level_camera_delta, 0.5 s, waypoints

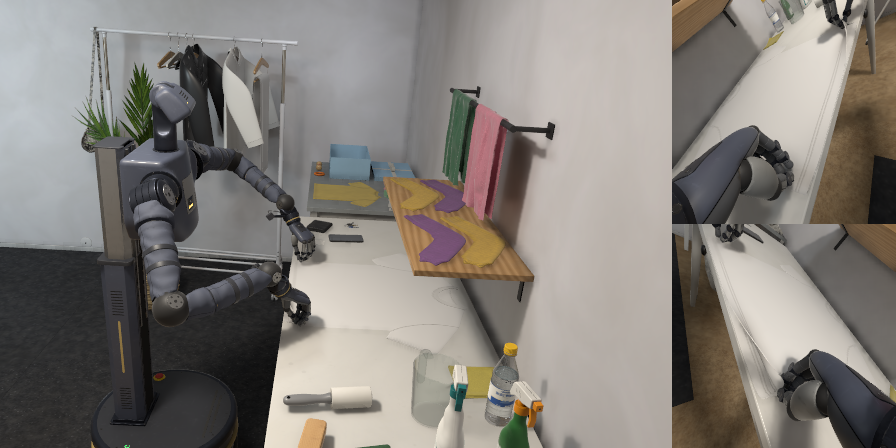R -78 922 1580, 1 100 0, 76 -1 64, 0, tips 16 51 120, 21 59 125, 4 48 121, -12 52 122, -28 53 109. L -84 910 2037, 0 100 0, -77 0 64, 1, tips 15 -40 124, 21 -56 126, 3 -55 125, -12 -57 122, -28 -59 110. Base. Camera 1042, 2 35 94, 100 -6 0

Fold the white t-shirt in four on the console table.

R499503500500500501500t505530479i499473488m500497499r500500500l500500500 L498501502500500500527t500518501i500484500m501483500r500485500l500484500 B500500500
